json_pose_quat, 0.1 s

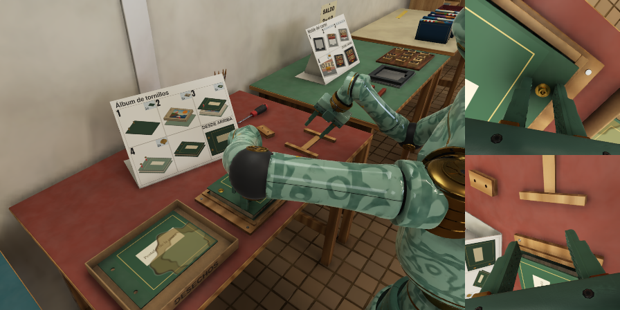R 522 -174 954, 51 8 -85, -84 -16 -52, 54. L 530 197 874, -1 0 -100, -37 93 0, 27. Base. Camera 61 764 1554, 55 -61 -57, -75 -66 -3
{"right": {"position": [0.522, -0.174, 0.954], "rotation": [0.202, -0.740, 0.616, -0.179], "gripper": 0.054}, "left": {"position": [0.530, 0.197, 0.874], "rotation": [0.003, 0.189, -0.982, 0.000], "gripper": 0.027}, "base": [0.000, 0.000, 0.000]}

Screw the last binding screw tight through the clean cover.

{"right": {"position": [0.524, -0.174, 0.953]}, "left": {"position": [0.532, 0.198, 0.872], "rotation": [0.003, 0.408, -0.913, 0.001]}}
